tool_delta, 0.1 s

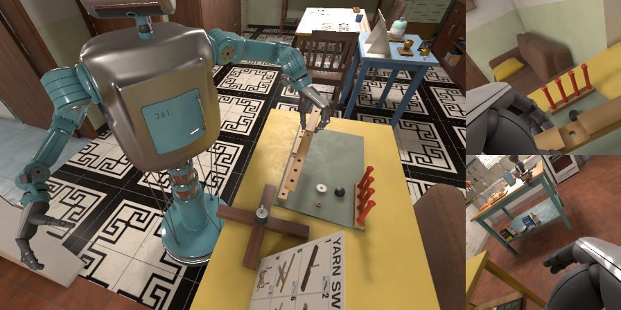R -505 570 269, 84 35 -41, -51 30 -80, 96, tips 15 -12 123, 21 106 124, 4 106 125. L 248 468 617, -12 95 -30, -93 0 37, 24, tips 14 -26 124, 22 -65 126, 4 -66 125. Base. Camera 678, -3 69 72, 100 4 0

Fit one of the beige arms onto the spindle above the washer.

R500500500 L529509498500501499485t505472490i498520493m500508497 B500500500
